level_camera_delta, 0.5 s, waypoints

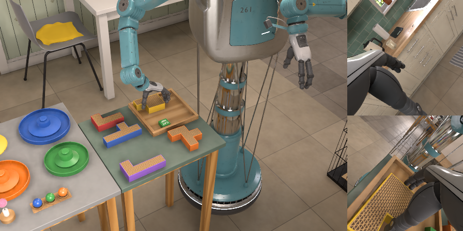R -65 1198 1453, 1 100 0, 89 -1 46, 92, tips 15 -7 124, 21 100 125, 4 100 125. L 410 824 1151, 0 100 0, -31 0 95, 96, tips 15 12 123, 21 -106 124, 4 -106 125. Base. Camera 1237, 1 66 75, 100 -1 0

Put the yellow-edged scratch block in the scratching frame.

R500500500500500500468t501512501i500488500m500492500 B500500500
